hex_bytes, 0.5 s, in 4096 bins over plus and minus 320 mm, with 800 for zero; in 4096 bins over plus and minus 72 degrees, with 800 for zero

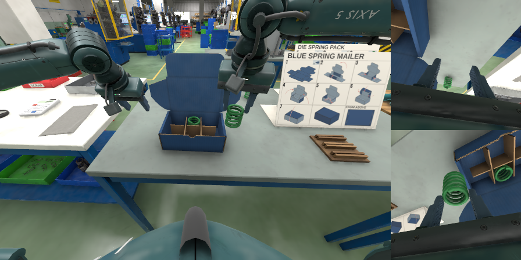R 117 190 327, 7 96 27, -96 0 27, 49. L -200 229 393, 2 87 50, -100 -1 5, 57. Base. Head 0 40. Camera 361, 0 65 76, 100 0 0

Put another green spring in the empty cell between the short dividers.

875AD480379C7FF6D1A538008008008008008007BC800800800800800
